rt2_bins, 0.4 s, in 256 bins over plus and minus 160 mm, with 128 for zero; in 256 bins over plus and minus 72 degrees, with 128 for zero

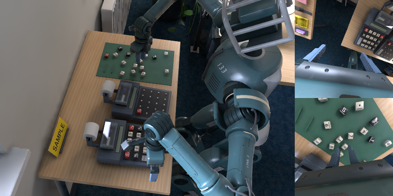R 437 -245 862, 0 0 -100, -56 -83 0, 26. L 328 401 1066, 0 0 -100, 15 -99 0, 110. Base. Camera 353 848 1963, 2 -61 -79, -99 -11 7

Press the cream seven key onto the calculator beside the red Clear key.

0 130 102 111 127 128 109 194 128 128 128 128 128 128 0 128 128 128
